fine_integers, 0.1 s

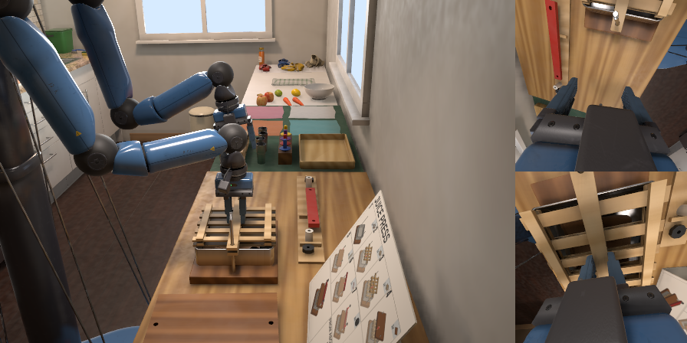R 491 -59 113, 0 0 -100, 100 -1 0, 25. L 486 175 228, 19 0 -98, -98 1 -19, 84. Base. Camera 593 -1132 709, -4 92 -40, 100 3 -3
49102,-5941,11341,-22285,-22094,-8,2541,48633,17543,22769,-21148,21313,-2043,8405,0,0,0

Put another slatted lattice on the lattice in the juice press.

49110,-5950,11318,-22283,-22097,-9,4041,48646,17531,22771,-21148,21313,-2041,8405,0,-6,-2
